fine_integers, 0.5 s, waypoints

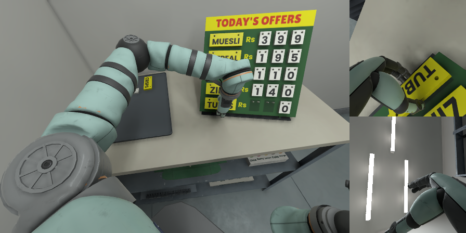R 289 -113 315, 15 44 89, 5 -90 44, 81, tips 13 -10 103, 18 89 104, 3 90 105. L 555 194 66, 67 37 -64, 56 31 77, 43, tips 12 -11 104, 18 -66 105, 3 -67 105. Base. Head 39 42. Camera 141 53 483, 46 47 -75, 62 -78 -10
28898,-11276,31530,-2420,-7084,-30352,8060,1264,-1039,10329,1782,8906,10425,342,8968,10526,55482,19367,6649,12761,21683,10113,4270,1232,-1090,10446,1780,-6587,10513,324,-6652,10499,0,0,0,6799,7330

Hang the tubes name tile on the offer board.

28916,-11291,31525,-2433,-7078,-30350,8060,1258,-1031,10331,1785,8896,10429,337,8961,10529,56280,19767,5975,12757,21675,10114,2802,1363,-3129,10122,1742,-5255,10303,336,-5908,10330,1,11,-3,6794,7330
